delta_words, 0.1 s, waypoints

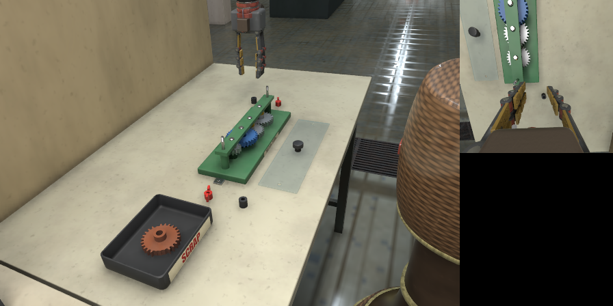R 33 411 1096, 0 100 -1, -91 0 43, 50. Base. Camera 571, -4 55 83, 100 8 0

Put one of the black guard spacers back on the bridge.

R right 8 down 54 away 79 tipaway 1 B500500500
